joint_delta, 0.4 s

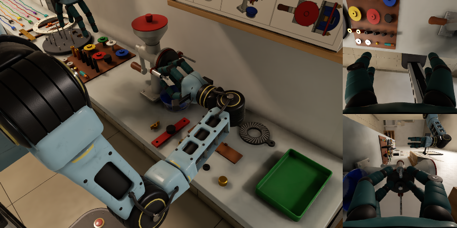R joints 5 13 2 93 -78 86 99, 453 -93 148, 10 99 0, 0 0 100, 26, tips 19 -21 131, 19 22 131, -19 22 131, -19 -21 131. L joints 90 65 -80 117 95 -99 142, 417 253 223, 0 0 -100, 0 -100 0, 112, tips 19 66 131, 19 -66 131, -19 -66 131, -19 66 131. Torso joints 703. Base. Camera -2 -539 595, 52 51 -69, 64 -76 -8

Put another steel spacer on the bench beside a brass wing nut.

R503490489500495490497499i500500500m500500500r500500500 B500500500
